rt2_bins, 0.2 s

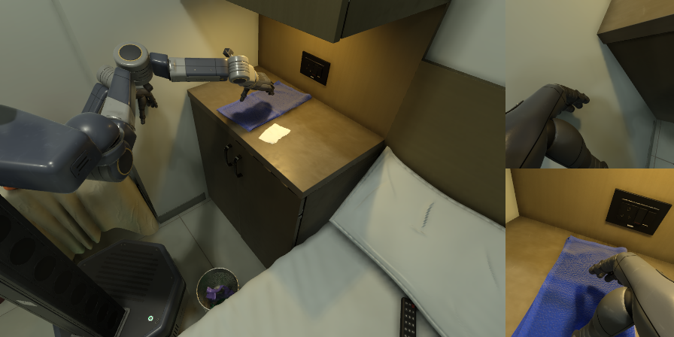R 611 -500 877, 37 23 -90, 68 -73 9, 96, tips 15 -11 123, 21 101 126, 4 104 125, -13 104 122, -28 102 104. L 530 -74 799, 0 0 -100, -100 0 0, 96, tips 15 12 123, 21 -106 124, 4 -106 125, -13 -107 122, -28 -104 102. Camera -321 -631 1417, 69 10 -72, 14 -99 0

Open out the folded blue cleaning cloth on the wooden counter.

0 138 119 114 128 128 128 0 128 128 128 128 128 128 128 128 128 128 128 128 128 128 128 128 128 128 128 128 128 0 128 128 128 128 128 128 128 128 128 128 128 128 128 128 128
